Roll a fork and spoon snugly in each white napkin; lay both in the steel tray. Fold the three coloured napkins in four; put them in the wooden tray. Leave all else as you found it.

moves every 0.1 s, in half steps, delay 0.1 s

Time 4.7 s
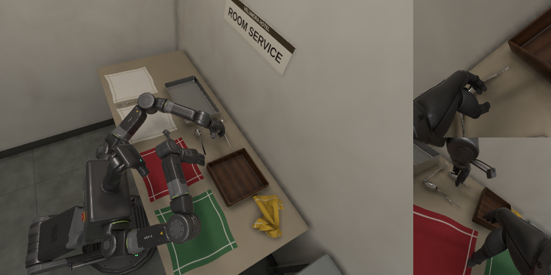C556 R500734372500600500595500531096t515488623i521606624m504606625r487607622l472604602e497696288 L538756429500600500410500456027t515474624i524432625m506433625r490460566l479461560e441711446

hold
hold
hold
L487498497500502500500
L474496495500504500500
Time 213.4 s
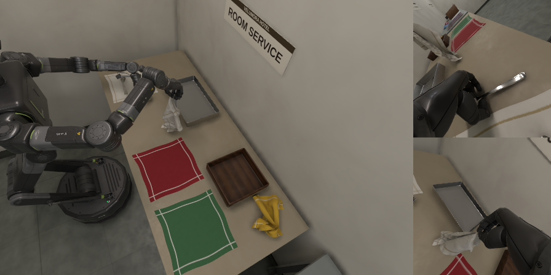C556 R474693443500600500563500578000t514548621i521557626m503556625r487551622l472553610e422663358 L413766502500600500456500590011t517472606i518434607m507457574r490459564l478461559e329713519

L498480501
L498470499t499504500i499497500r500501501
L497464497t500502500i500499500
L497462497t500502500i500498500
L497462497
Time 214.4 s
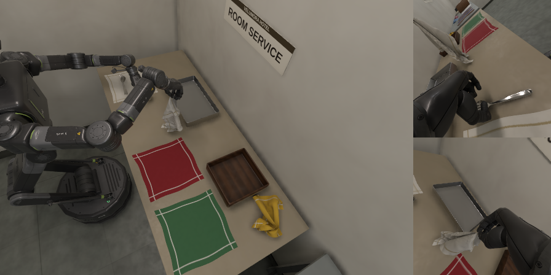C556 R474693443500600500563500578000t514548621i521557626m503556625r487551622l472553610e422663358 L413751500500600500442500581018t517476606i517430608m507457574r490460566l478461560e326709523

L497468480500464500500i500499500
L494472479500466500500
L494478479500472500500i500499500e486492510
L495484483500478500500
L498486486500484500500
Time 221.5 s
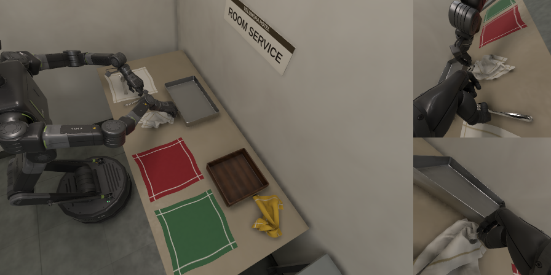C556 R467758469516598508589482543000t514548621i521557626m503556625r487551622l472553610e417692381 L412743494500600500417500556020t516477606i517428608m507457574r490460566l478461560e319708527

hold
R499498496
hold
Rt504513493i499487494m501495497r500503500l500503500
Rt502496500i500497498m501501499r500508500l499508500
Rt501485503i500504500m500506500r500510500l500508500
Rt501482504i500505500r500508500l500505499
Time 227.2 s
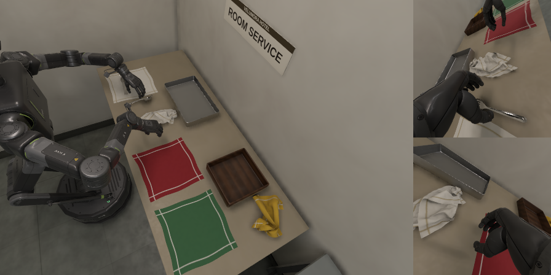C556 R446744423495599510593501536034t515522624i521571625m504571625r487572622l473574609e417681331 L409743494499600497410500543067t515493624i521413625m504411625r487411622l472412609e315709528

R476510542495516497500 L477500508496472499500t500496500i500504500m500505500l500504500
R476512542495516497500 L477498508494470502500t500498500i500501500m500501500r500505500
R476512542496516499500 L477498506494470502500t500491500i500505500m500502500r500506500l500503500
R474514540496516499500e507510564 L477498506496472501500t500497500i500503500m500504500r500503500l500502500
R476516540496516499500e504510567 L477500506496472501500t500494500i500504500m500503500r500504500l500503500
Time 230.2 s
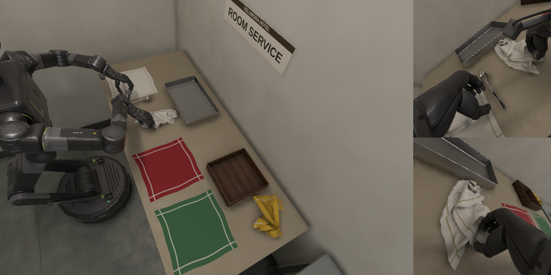C556 R430762451500600500600500496034t515522624i521571625m504571625r487572622l473574609e417695375 L394744500503599486404499472034t515478624i521429626m504428625r488428622l472426609e297712530

R499512498
hold
hold
hold
R499500496
R499502496
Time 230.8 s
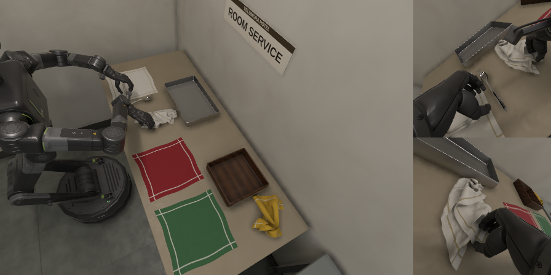C556 R430764451500600500600500496034t515522624i521571625m504571625r487572622l473574609e417697375 L394744500503599486404499472034t515478624i521429626m504428625r488428622l472426609e297712530

R499504498
R499504498
R499506498
hold
Rr500496500l500496500
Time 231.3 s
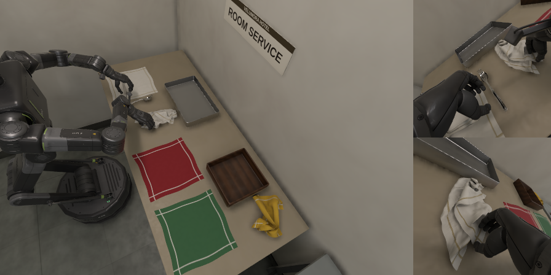C556 R430764451500600500600500496034t514522624i521571625m504571625r487572622l473574609e416697375 L393744500503599486404500472034t515478624i521429626m504428625r488428622l472426609e297712530

Rt501509499i500496500m500498500r500495500l500494500
R501504498t502520495i500491498m500496499
R503504497t503530490i499485496m500492498
Rt503526490i499485496m500491498r500497500l500497500
R501502496t502516494i500490497m500493499r500496500l500496500
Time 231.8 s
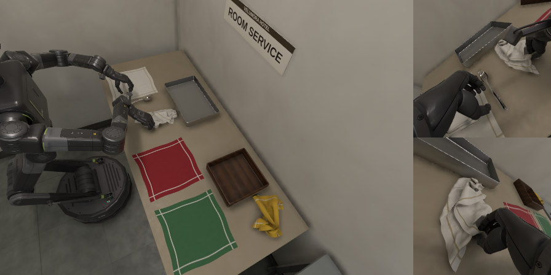C556 R431765451500600500600500496002t517545618i520560622m504564623r487567622l473568609e416697375 L394744500503599486404499472034t515478624i521429626m504428625r488428622l472426609e297712530

R501502496i500491498m500495500r500495500l500496500
R501504498i500490498m500496500r500495500l500496500
R503504497t501511496i500489497m501496499r500495500l500496500
Rt501510496m501496499r500496500l500496500
R503504497t501513494i499488496m500496499r500497500l500496500
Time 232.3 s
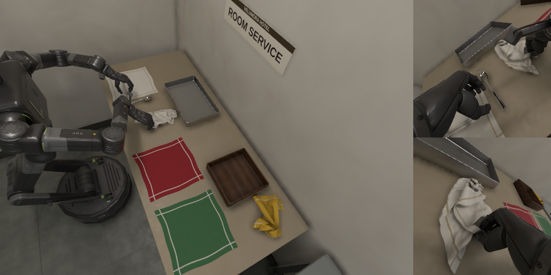C556 R431765451500600500600500496000t517547619i521559624m504558623r487559622l472562609e416697375 L393744499504599486404500472034t515478624i521429626m504428625r488428622l472426609e297712530

R503504497m500496499r500498500
R503504497t501514494i499486496m500495499r500498500l500498500
R503504495t502515493i500486495
R505506495t502516493r500498500l500499500
Rt502517492i499485494m500494498r500498500l500498500
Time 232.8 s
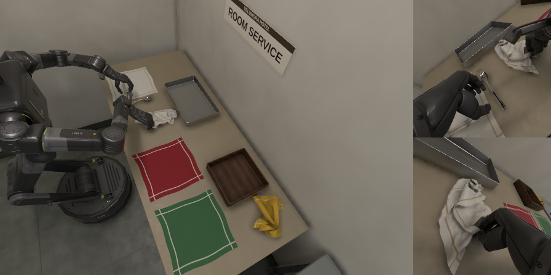C556 R432765451500600500600500497000t517547619i521559624m504556624r487556622l472558609e416697375 L393744500503599486404500472034t515478624i521429626m504428625r488428622l472426609e297712530

R503504497
Rt501517492i499484494l500498500
Rr500499500
Ri500483494
Rt502518491m501494497r500499500l500499500
Rr500499500
Ri498482493r500499500l500499500
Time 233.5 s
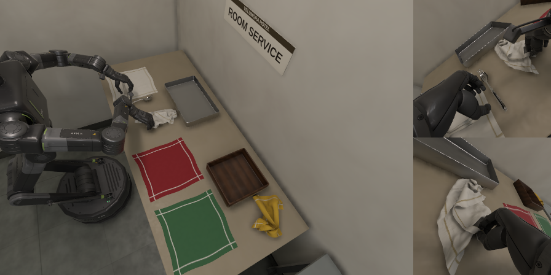C556 R433764451500600500600500496000t518548620i522559625m504554624r487553622l472555609e416697375 L393744499503599486404500472034t515478624i521429626m504428625r488428622l472426609e297712530

R499494498500496500500r500499500
R500488494500490500500
R501478489500484500500m500494498r500499500l500499500
R500472485500478500500
R501466481500472500500t501519490
R504462476501466502500i499481492
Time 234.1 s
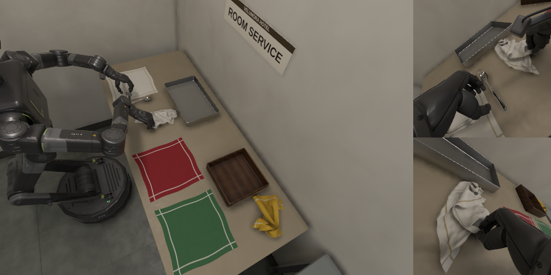C556 R433761449500600500600500507000t517547620i521559625m504554624r487552622l472554609e418694370 L394744500503599486404499472034t515478624i521429626m504428625r488428622l472426609e297712531

R504464470501462502500
R506466467500462500500e509464435
R505470465500466500500r500499500
R504474470500470500500t501519490
R503482474500476500500
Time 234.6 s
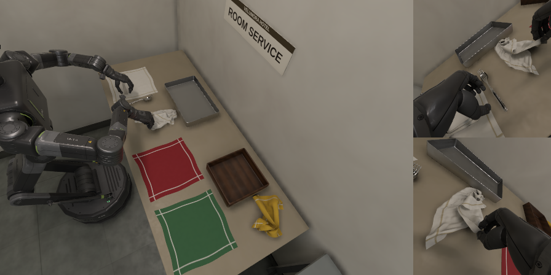C556 R434752442500600500592500539000t518548620i523559626m504553624r487552622l472554609e421686355 L394744500503599486404500472034t515478624i521429626m504428625r488428622l472426609e297711530

R502488479500482500500
R500492485501488502500
hold
hold
hold
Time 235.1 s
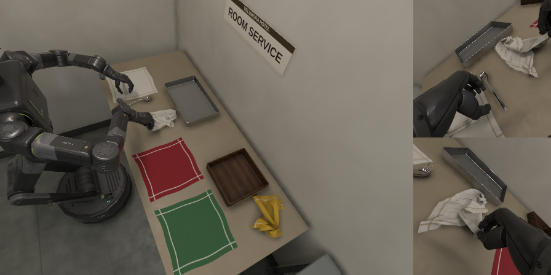C556 R435750438499600500585501552000t518548620i523559626m504553624r487551622l472554609e420684347 L394744499503599486404499472034t515478624i521429626m504428625r488428622l472426609e297711530

hold
R500498494500496500500 L502496491
R501496489499490498500 L508498483502498499500
R502494485499484498500 L513500473502496501500
R503494481500478500500 L516500469502496501500
R504494478501474502500 L519500464504496501500
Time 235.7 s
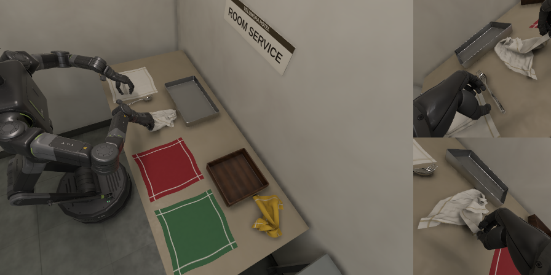C556 R435749436500600499582500557000t518548620i523559626m504553624r487551622l472554609e420683345 L395744497503599487404499471034t515478624i521429626m504428625r488428622l472426609e300713529

R504494476502470499500 L522502459504496501500
R503494474502470499500e493478458 L523504456504496501500
R503494472500470500500e492478465 L524506458504494501500
R505494474500470500500 L524508458504494501500
R505496474500468500500 L524508458504494501500
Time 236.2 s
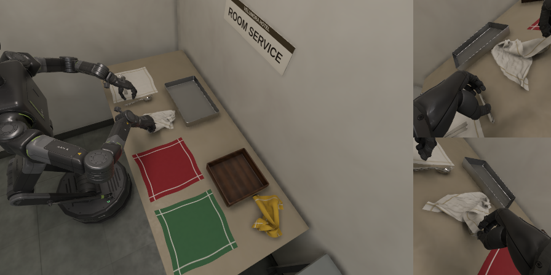C556 R437748430500600500564500577000t518548620i523559626m504553624r487551622l472554609e418679335 L401745487503600491406499467034t515478624i521429626m504428625r488428622l472426609e311718523

R503498474500468500500 L524510458504496501500
R501498475500468500500 L522512459504496501500
R503498474500470500500 L522514461504494501500
R503500474500470500500 L522514461504494501500
R501502475500468500500 L521518463504496501500
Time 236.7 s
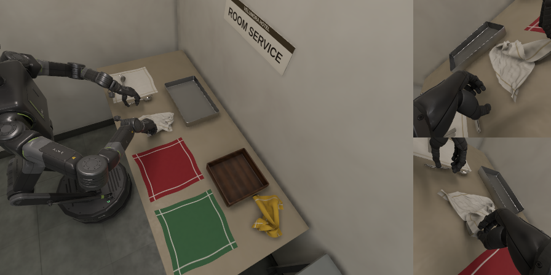C556 R438748423500600500540500592000t518548620i523559626m504553624r487551622l472554609e416675328 L408749476502600495407500463034t515478624i521429626m504428625r488428622l472426609e323722515

R504502476500468500500 L521520463504496501500
R502502477500470500500 L522522465504494501500
R502502477500470500500 L520522466504494501500e531506469
R500502479500472500500 L517522471502496501500
R499502482499476498500 L515518477502496501500
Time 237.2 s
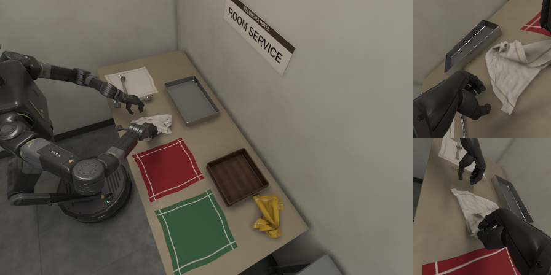C556 R439749417500600500514500599000t517548620i523559626m504554624r487551622l472554609e414675324 L414755466500600499409500458034t515478624i521429626m504428625r488428622l472426609e331725506

R498502486499482498500 L510514483
R498500492500488500500 L505510488
R499500496500492500500e500500500 L501506496
Re503492503
hold
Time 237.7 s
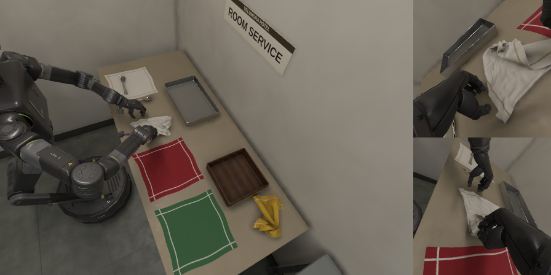C556 R440750413500600500499500600000t517549620i523559626m504554624r487551622l472554609e413677322 L417759462500600500410500456034t515478624i521429626m504428625r488428622l472426609e335726501

hold
R496496501
hold
L496498501
hold
L497498503
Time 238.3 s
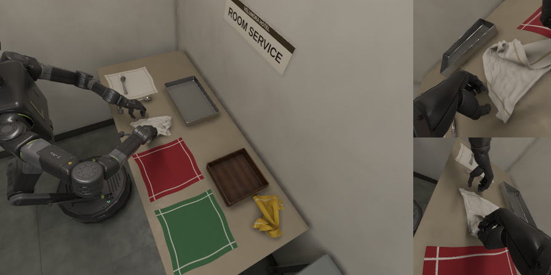C556 R440750413500600500498500600000t517549620i523559626m504554624r487551622l472554609e413676323 L417759462500600500410500457034t515478624i521429626m504428625r488428622l472426609e335727502

hold
hold
hold
L494504487502500499500
L489508474
L487510468
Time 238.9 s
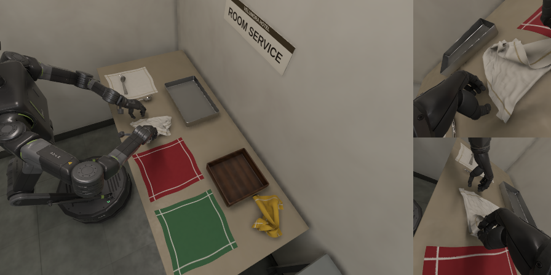C556 R440750414500600500498500600000t517549620i523559626m504554624r487551622l472554609e413676323 L417759462500600500410500456034t515478624i521429626m504428625r488428622l472426609e335727501

L488512470
L491518474500498500500
L492520479
L495514489
hold
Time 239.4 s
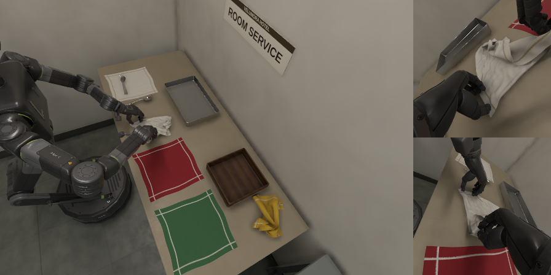C556 R440750413500600500498500600000t517549620i523559626m504554624r487551622l472554609e413676323 L414763454500600501410500456034t515478624i521429626m504428625r488428622l472426609e335730496

hold
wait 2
L496502501
L498504501
L498506501
hold
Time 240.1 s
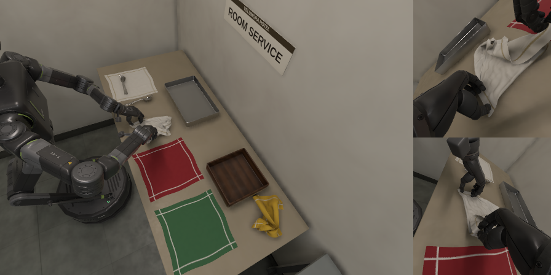C556 R440750414500600500498500600000t517549620i523559626m504554624r487551622l472554609e413676323 L414764454500600501410500456034t515478624i521429626m504428625r488428622l472426609e335731496

L496506501
Lt500497500i500502500r500504500l501505500
Lt501491499i500505499m500502500r500506500l501506500
Lt501485497i500508498m500504499
Lt502485496i500508498m500504499r500503500l500503500
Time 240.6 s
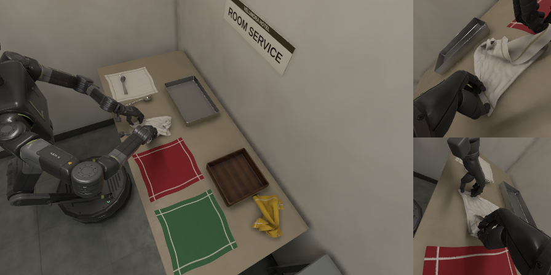C556 R440750413500600500498500600000t517549620i523559626m504554624r487551622l472554609e413676323 L414764453500600500410500456028t515474624i521432625m504429625r488433622l473431609e335731496

Lt502484495i500509498m500505499r500503500l500503500
Lt501491498
Lt500496500m500503500r500503500l500503500
L496504501t499503502i500500501r500503500l500503500
Lt499506502i500498501m500501501r500503500l500503500
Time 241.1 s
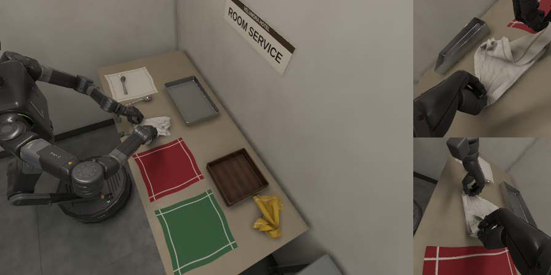C556 R440750414500600500498500600000t517549620i523559626m504554624r487551622l472554609e413676323 L414765454500600501410500456003t517457620i521442623m504436623r488437622l473435609e334731496

L496504501t499506502r500503500l500503500
L496506501t499506502i500497501
Lt499506502m500499501
Li500497502
Lt500507502i500496501r500498500l500498500
L496506501t500506502i500495501m500498501
L496506501t500500501i500498501m500499501r500501500l500501500
Lt501495499i500502500m500501500
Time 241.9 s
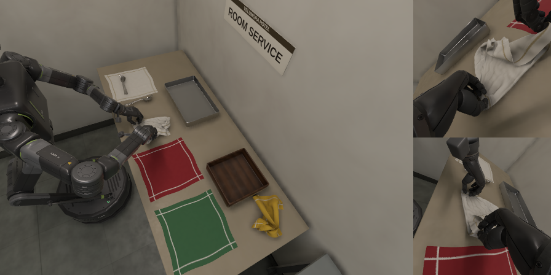C556 R440750413500600500498500600000t517549620i523559626m504554624r487551622l472554609e413676323 L414765454500600501410501456011t515464623i521439624m504437624r488439622l472437609e334731496

L496506501t501493498i500504499
Lt501487496i500507498m500504499
L496504501t501489496
L496504501t502484493i500509497m500505499r500501500l500501500
Lt502486493i500509497m500505499r500502500l500502500
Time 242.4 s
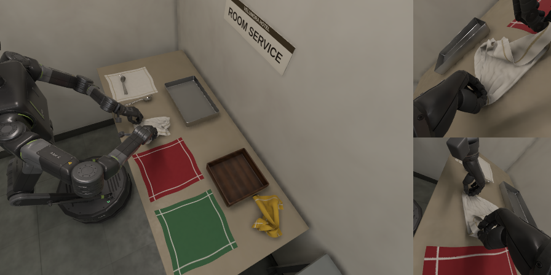C556 R440750414500600500498500600000t517549620i523559626m504554624r487551622l472554609e413676323 L414765454500600501410501456000t516454620i521444623m504440623r488441622l472439609e334731496

L496504501t502485492i499510496
L496506501t503486493i499511496m500504499r500502500l500502500
Lt503486493i499512496
Lt503485493m500505499
L496506501i499513495m500505498r500502500l500502500
Lt503484492m500505498
Li499514495m501506498r500502500l500502500
hold
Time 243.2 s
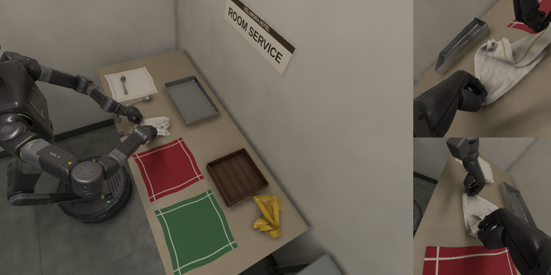C556 R440750414500600500498500600000t517549620i523559626m504554624r487551622l472554609e413676323 L414765454501600501410501456000t515449619i521445624m504443624r488445622l472443609e334731496

hold
Lt503483491i497514494m500506497r500501500l500501500
Li497514494
R499492502 L495498504
R498484509 L493486512500502500500r500501500
R498472515500502500500 L495468520499504498500m501507497l500501500
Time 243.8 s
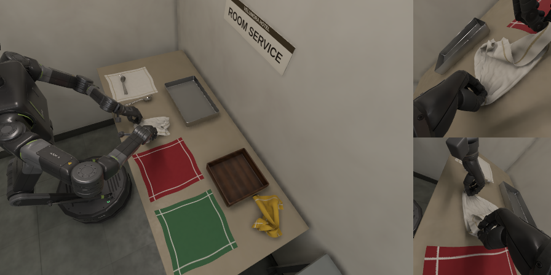C556 R440749414500600500498500600000t517549620i523559626m504554624r487551622l472554609e413676323 L414764454500600501410500456000t515450619i520444625m504444624r488447622l472445609e334731496

R497462518 L495454526499504498500
R499450519 L496442532499504498500
R501444520500502500500 L498436532499506496500
R504440524 L503430534499506496500i499516493e505468532
R506440523 L505430534499506496500e508464531
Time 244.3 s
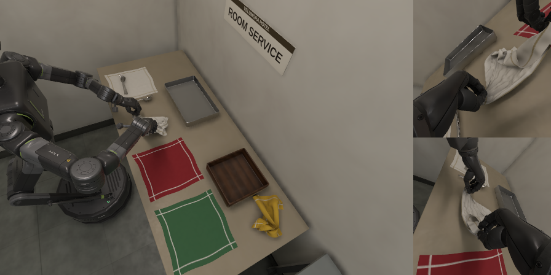C556 R440738418500600500500500600000t517549620i523559626m504554624r487551622l472554609e414672324 L414751461503600500408502460000t515450619i520444625m504444624r488448622l472446609e334727502

R511438524500502500500 L509428533499506496500
R512440522 L511430532499506496500t504482491
R515438523499502498500 L513428532499506496500
R517438522499502498500 L515428531499506498500
R517442522500502500500 L517430531499506498500t504482490i501517493r500501500
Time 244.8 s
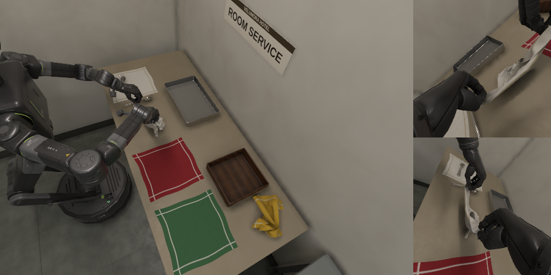C556 R444723424501600500502500600000t517549620i523559626m504554624r487551622l472554609e416667329 L417733469506600499406505465000t514449620i519444625m504443625r488448622l472446609e336718509

R521442523500502500500e507474527 L519432530499506496500l501501500
R523444523e508472531 L521432532499506496500m500508497
R523444523500502500500 L523432531499506496500i499517493
R525446522 L525434530499506496500t504482490
R528446526500502500500 L527434530498506494500
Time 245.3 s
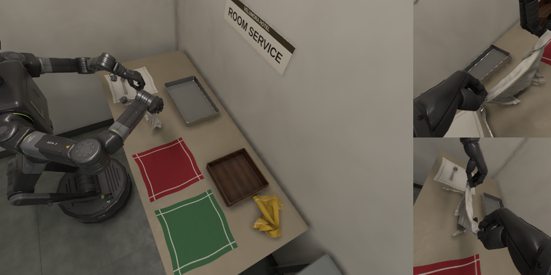C556 R450708430500600500503500600000t517549620i523559626m504554624r487551622l472554609e418661336 L424715477508600498405507470000t514449620i520444625m503445625r488449622l473447609e340709513

R530450525 L529438531499506496500r500501500
R534450526499502498500 L534438532499506496500t504481490
R536454525499504498500 L538442531499506496500
R538458527 L542446532499506496500
R542462526500502500500 L545450535498506494500i500518492
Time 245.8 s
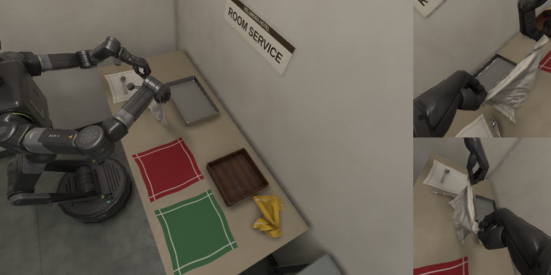C556 R460696437500600500505500600000t517549620i523559626m504554624r487551622l472554609e420656347 L433700486511599496403510476000t514449620i520444625m503444625r488449622l473447609e346699514

R547466527500502500500e502488568 L549454536498506494500
R545474527e499488571 L548464532499506496500m501508496l500501500
R542480524 L547474529m501506497
R534490518499502498500 L537484523501504498500i496514494
R520492511 L525488514501502496500
